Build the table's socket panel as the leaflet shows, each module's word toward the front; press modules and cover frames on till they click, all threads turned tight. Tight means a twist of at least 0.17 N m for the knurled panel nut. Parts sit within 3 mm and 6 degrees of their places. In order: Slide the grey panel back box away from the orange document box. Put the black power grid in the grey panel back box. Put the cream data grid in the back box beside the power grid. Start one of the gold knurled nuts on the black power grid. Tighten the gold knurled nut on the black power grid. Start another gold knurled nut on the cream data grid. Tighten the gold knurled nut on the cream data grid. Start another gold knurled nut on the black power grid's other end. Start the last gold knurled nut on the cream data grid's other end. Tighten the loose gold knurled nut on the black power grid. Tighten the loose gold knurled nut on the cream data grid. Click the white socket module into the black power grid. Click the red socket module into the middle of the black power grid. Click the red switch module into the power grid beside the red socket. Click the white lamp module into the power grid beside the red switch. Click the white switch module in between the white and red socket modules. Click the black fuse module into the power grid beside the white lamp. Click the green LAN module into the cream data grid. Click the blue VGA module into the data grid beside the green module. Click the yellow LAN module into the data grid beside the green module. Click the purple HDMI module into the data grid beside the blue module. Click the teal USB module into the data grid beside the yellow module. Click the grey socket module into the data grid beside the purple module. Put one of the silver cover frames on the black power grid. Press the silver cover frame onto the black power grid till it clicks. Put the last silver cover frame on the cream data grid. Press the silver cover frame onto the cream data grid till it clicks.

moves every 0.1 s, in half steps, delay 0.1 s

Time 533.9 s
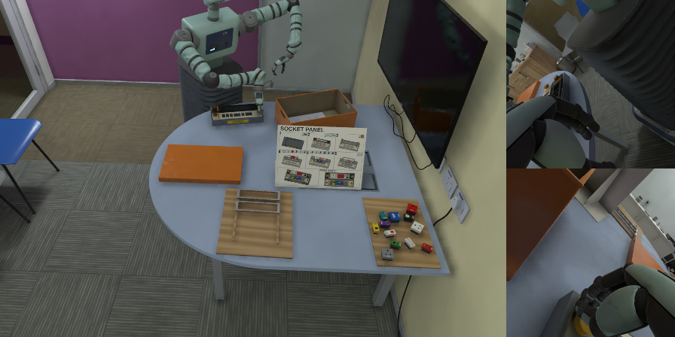C543 R515842738500600499497499400000t522542599i522547604m508551604e446788733 L544824817499600500589500545037t513486604i520436606m505436605e563744889

Rt498519489i494486494m495483492
Rt495507497i495494498m496491496
Rt492486504i499505500m497502499
Rt490474506i501514501m497511501
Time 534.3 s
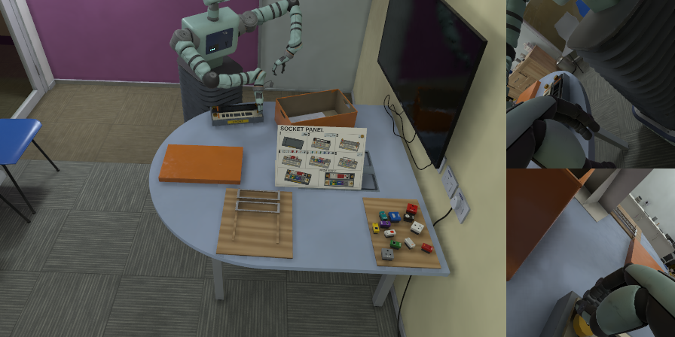C543 R515842738500600499497499400000t522542599i519549605m507551605e446787734 L545824818499600500589500545037t513486604i520436606m505436605e563744889

Rt490472506m498512501
Rt488471504m499510501
Rt487469503m500504500
Rt485467502
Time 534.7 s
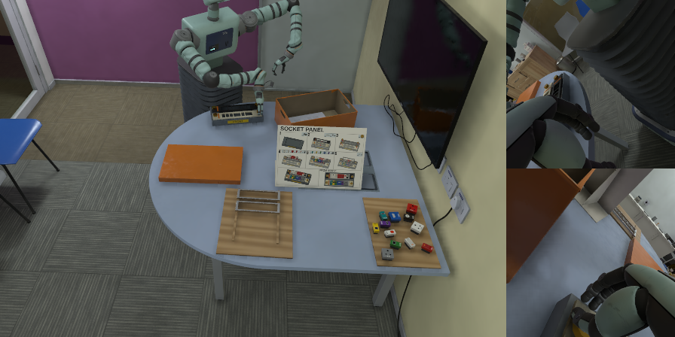C543 R515841738500600499497499400016t521534601i520561605m505563605e446787734 L545824818499600500589500545037t513486604i520436606m505436605e563744889

Rt484466502m500499500
Rt486474499
Rt501503501
Rt506514501
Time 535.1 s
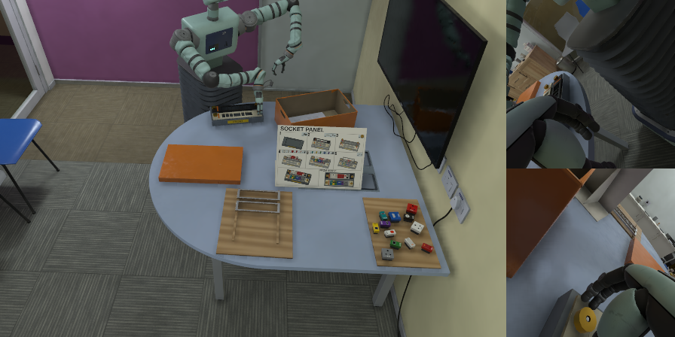C543 R514842739500600499497499400050t505499603i520562605m505562605e446788734 L544824818500600500589500545037t513486604i520436606m505436605e563744889

Rt507516501
hold
hold
Rt501502500
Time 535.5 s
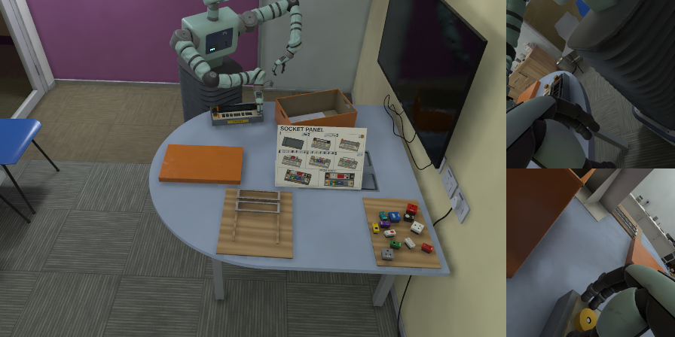C543 R514842739500600500497500400034t512515604i520562605m505562605e446788734 L545824818499600500589500545037t513486604i520436606m505436605e563744889

R496496500500496500500
R492496499500478500500
R490498499500456500500
R492498499500434500500
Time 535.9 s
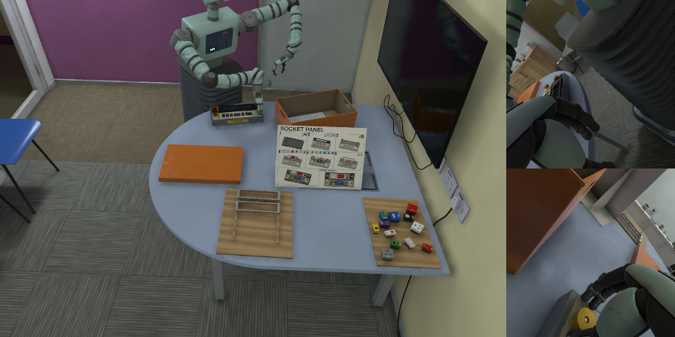C543 R514842739500600500509500400033t512516604i520562605m505562605e445788732 L545824818499600500589501545037t513486604i520436606m505436605e563744889

R496496502500422500500
R498496502500432500500
R498498502502454498500t500504500i500496500m500496500e470486477
R498498502502478498500t500505500i500495500m500495500
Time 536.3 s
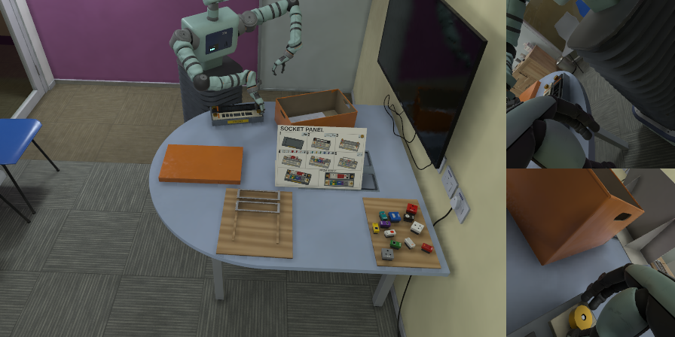C543 R513842739500600499556499417033t512517604i520562605m505562605e434787725 L544824818499600500589500545037t513486604i520436606m505436605e563744889

Ri500494500m500495500
Rt500499500i500494500m500495500
R498496500500500500500t500499500i500494500m500495500
Ri500494500m500495500
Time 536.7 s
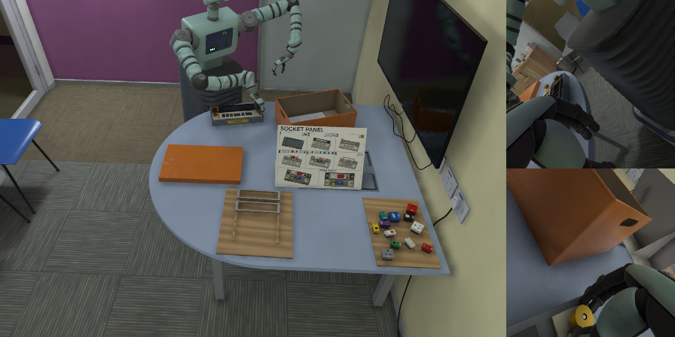C543 R513842739500600500561500421024t512519605i520555606m505556605e433786724 L545824818499600500589500545037t513486604i520436606m505436605e563744889

Ri500494500m500494500
Rm500494500
Ri500500499m500497500
Rt501513497i499494497m500496497
Rt503527492i497487495m499489494
Rt504534486i497483493m499485491
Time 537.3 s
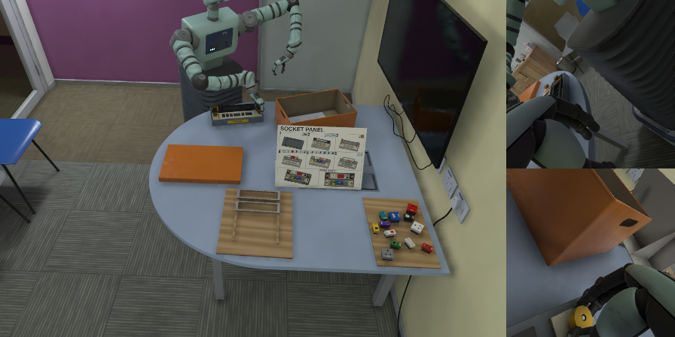C543 R513842739500600500561500421018t513520604i520550605m506550605e433785724 L545824818499600500589500545037t513486604i520436606m505436605e563744889

R498496500500502500500i497483493
R496496500500512500500t503533486i496482492m498483491
R498496500500522500500t503536483i494482492m496482490
R498496502500532500500t504537483m496481490
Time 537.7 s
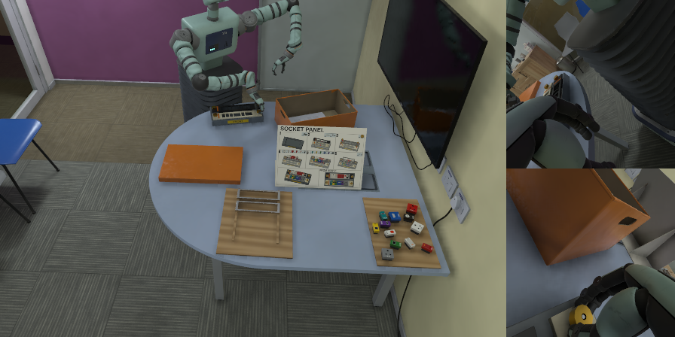C543 R513842739500600500558500418015t513521604i523548605m508550605e433786724 L544824818499600500589500545037t513486604i520436606m505436605e563744889

R498496502500542500500t505537482
R496496500500544500500t507537482m497480489
R496496500500544498500
R498496500500546500500t509532486i495484492m500484491
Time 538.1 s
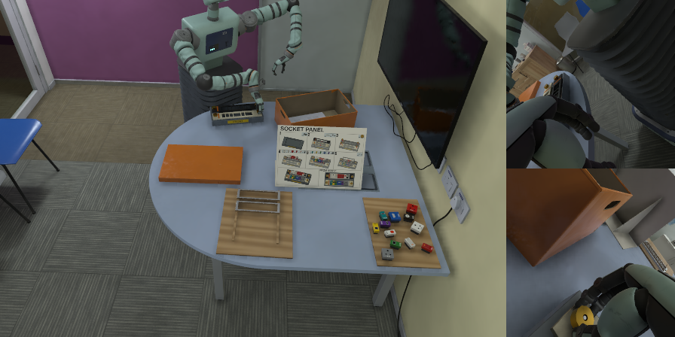C543 R513842739500600500532500405014t509522604i522548605m504549605e438788728 L545824818499600500589500545037t513486604i520436606m505436605e563744889

R498496500500542500500t510527490i496486494m499486493
R498496500498532500500
R498496500498524500500t511531487i495485493m501484491
R498496500t512535484i493484492m500483490
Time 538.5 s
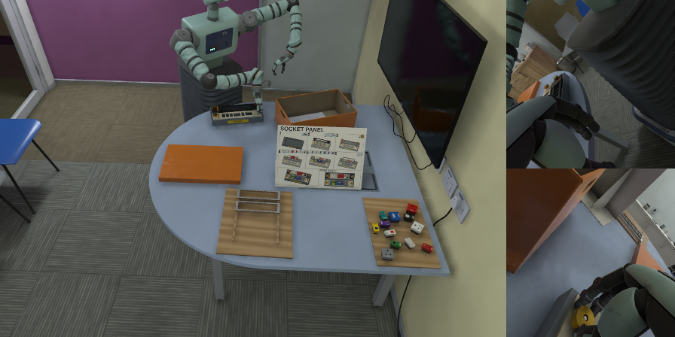C543 R513842739500600500500500400013t508522604i523546605m504549605e445789733 L544824818499600500589500545037t513486604i520436606m505436605e563744889

Rt513536482i493483491m501482489
Rm502483490
Ri493482491
Rt510525491i496487494m500488494
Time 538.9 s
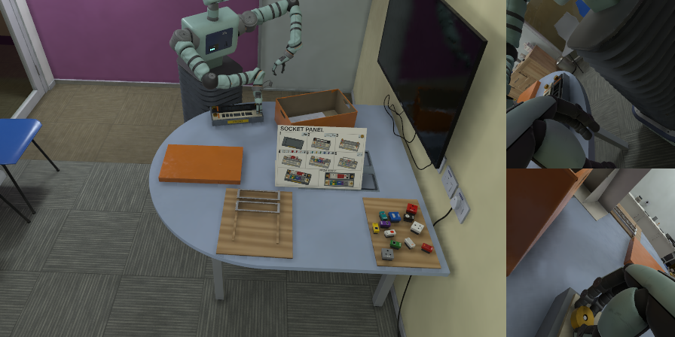C543 R513842739500600499497499400013t508522604i521547605m504549605e445789734 L544824818499600500589500545037t513486604i520436606m505436605e563744889

Rt502506499i499497499m500497499
Rt500499500i500501500m500501500
Rt500499500i500502500m500501500
Rt501499500i500502500m500502500
Rt501498500i500502500m500502500
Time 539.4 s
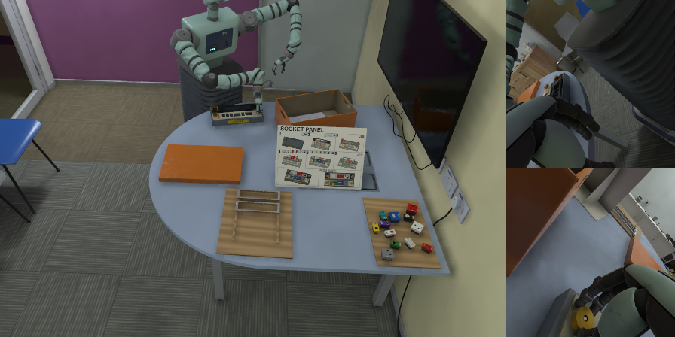C543 R513842739500600499497499400017t507520604i523549605m504551605e445789734 L545824818499600500589500545037t513486604i520436606m505436605e563744889

Rt503495500i500509500m500507500
Rt505490500i499515500m501513500
Rt504494500m501511500
Rt503499500i498507500m501506500
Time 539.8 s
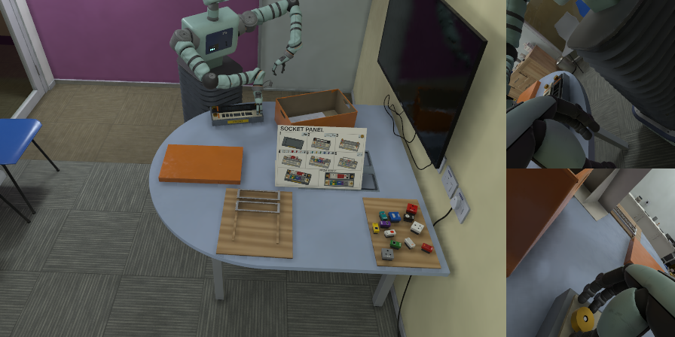C543 R513842739500600499497499400034t510513604i522560605m504561606e445789733 L544824818499600500589500545037t513486604i520436606m505436605e563744889

hold
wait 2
Ri499500500
R498492502t500501501
R498476502
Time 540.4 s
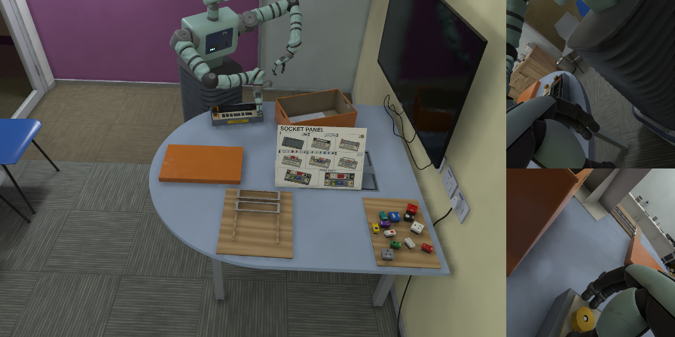C543 R513842739500600499497499400037t512514604i520564605m505564606e445789733 L544824818499600500589500545037t513486604i520436606m505436605e563744889

R496460500
R496444500
R498436502e512440483
R498446502e518410482
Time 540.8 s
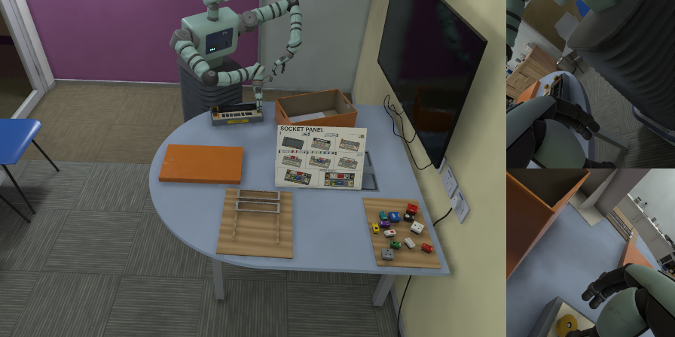C543 R513833739500600499498499400037t512515605i520564605m505564606e446785732 L544824818499600500589500545037t513486604i520436606m505436605e563744889

R498460502e515420488
R496478500e508460497
hold
hold
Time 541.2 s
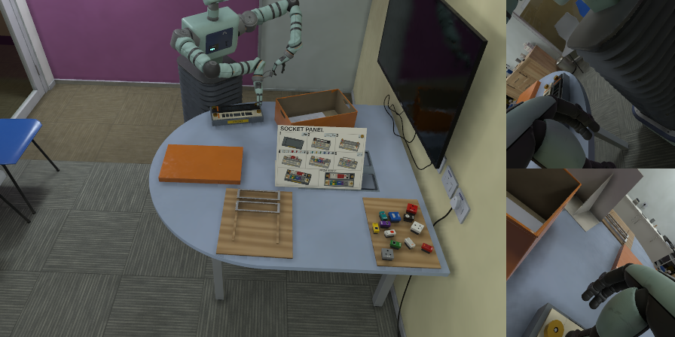C543 R513826739500600499497499400036t512515605i520564605m505564606e448770729 L545824818499600500589500545037t513486604i520436606m505436605e563744889

R498496500
hold
hold
R498496502e504490498 L498494502
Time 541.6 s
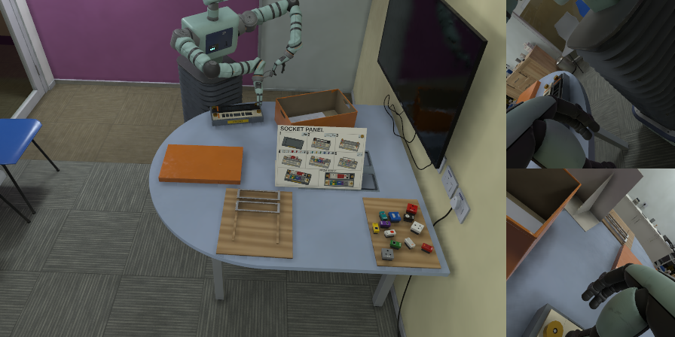C543 R513826739500600499497499400036t512515605i520564605m505564606e448770729 L544824818499600500589500545037t513486604i520436606m505436605e563744889

R498494502e510470497 Le498502500
Re517456496 Le498508502
Re519450496 Le495514506
Re518454498 Le493518507
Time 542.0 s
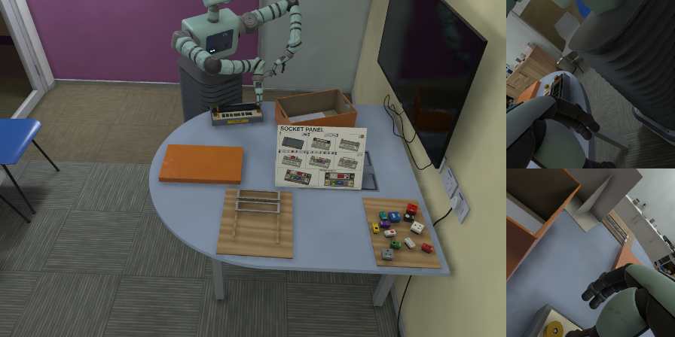C543 R513826739500600499497499400036t512515605i520564605m505564606e450764728 L545824818500600500589500545037t513486604i520436606m505436605e563744889

Re516462500 Le491520507
Re512472501 Le491522507
Re510482501 Le491522505
R496496500e508490501 L496496500e494520503
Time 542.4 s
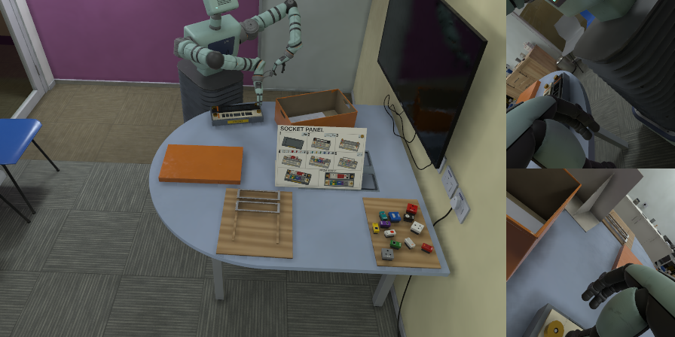C543 R513826739500600499497499400036t512515605i520564605m505564606e454754728 L545823818500600500589500545037t513486604i520436606m505436605e560749892

Re506496501 Le496516502
R498498502 L498500500
L498498502
hold
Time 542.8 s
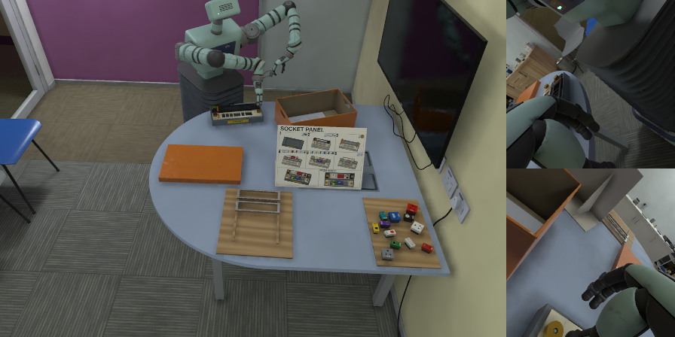C543 R513826739500600499497499400036t512515605i520564605m505564606e454753728 L545824818500600500589500545037t513486604i520436606m505436605e559751892

hold
hold
R498498496
R496500479502494500500t500498500i500502500m500502500
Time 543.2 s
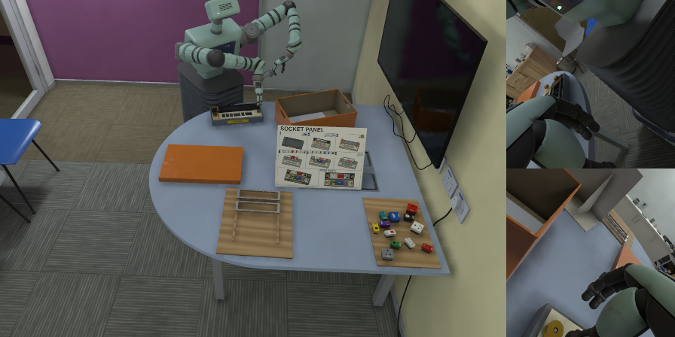C543 R513826739500600499497499400036t512515605i520564605m505564606e455753728 L544824818499600500589500545037t513486604i520436606m505436605e559751892

R492504459500488500500
R491506435500480500500t500495500i500505500m500505500
R491508417500474498500t501498500i500502500m500501500
R489510408500472498500t501494500i500506500m500506500
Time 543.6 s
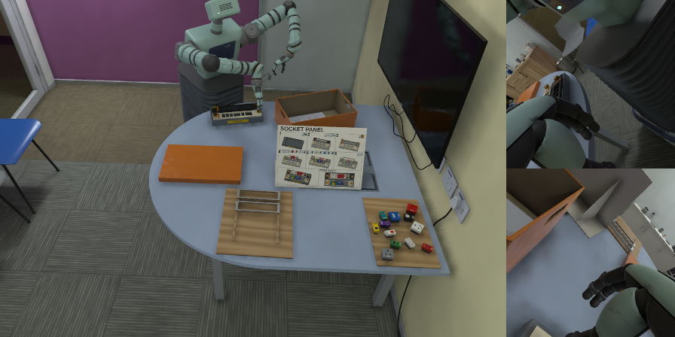C543 R512827728500600500509500400043t512512605i520567605m505567606e448757722 L544824818499600500589500545037t513486604i520436606m505436605e559751892

R489510410500474500500t500498500i500502500m500502500
R491508429498480500500t500494500i500505500m500506500
R493504451498486498500
R497500476500492498500i500503500 L498498502
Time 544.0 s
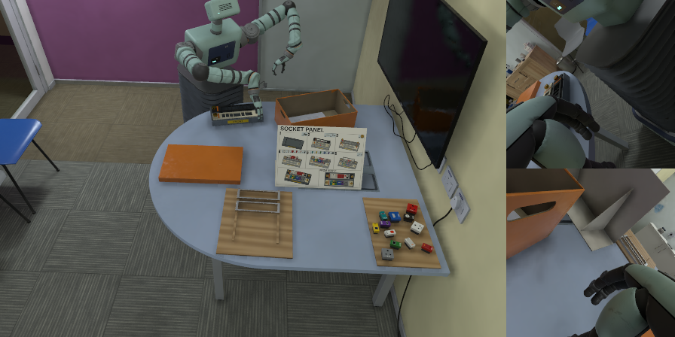C543 R511830710500600500526500403052t513507605i520571605m505572606e436764713 L544824818499600500589500545037t513486604i520436606m505436605e559751892

hold
hold
hold
B500499501
B499494503
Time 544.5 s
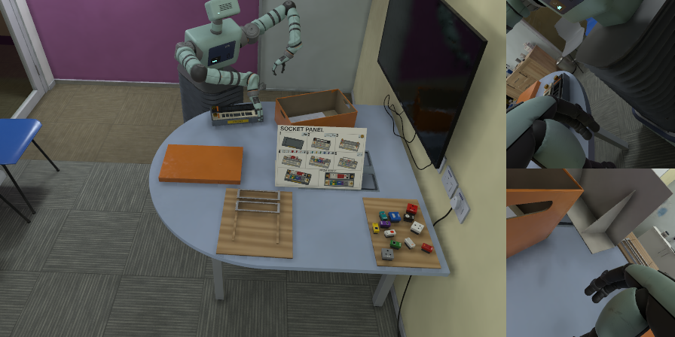C543 R511830709500600500528500404056t513505605i520573605m505574606e434766712 L544824818499600500589500545037t513486604i520436606m505436605e559751892

B498487506
B497480509
B496473511
B495466514
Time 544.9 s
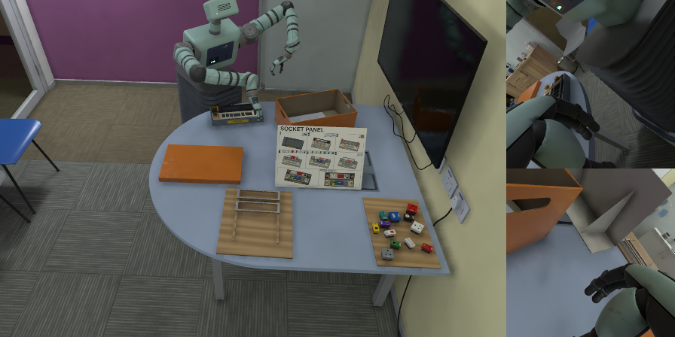C543 R508830707500600500530500405056t513505605i520573605m505574606e429766708 L539824817499600500588501547037t513486604i520436606m505436605e550751891

B494461517
R496498500 B493455520
B492450522
B492445524
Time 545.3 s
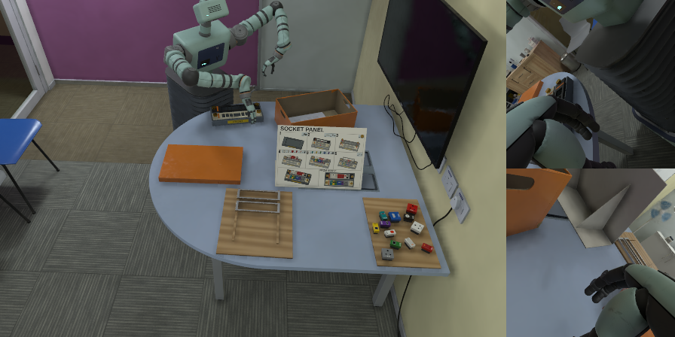C543 R500830703500600500535500406056t513505605i520573605m505574606e422766701 L526824815499600500586501551037t513486604i520436606m505436605e535751889

B492441526
B491437528
B491434529
B491432530
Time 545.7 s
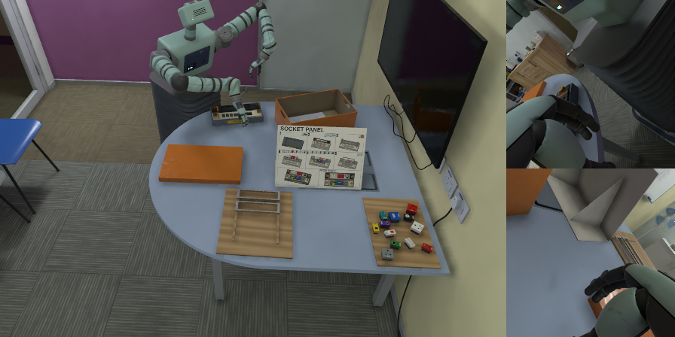C543 R488830696500600500542500409056t513505605i520573605m505574606e411766688 L505824809499600500582500558037t513486604i520436606m505436605e508751884

B490431531
B490430531
B490429531
B491430531
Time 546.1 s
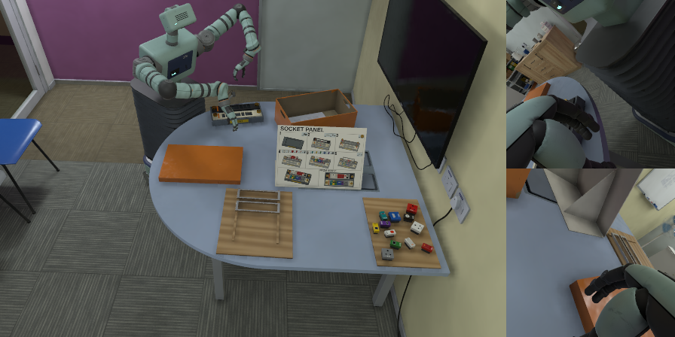C543 R474830686500600500550500414056t513505605i520573605m505574606e398766671 L480824800499600500576500565037t513486604i520436606m505436605e477751876

B491431530
B491433529
B491435528
B491439527
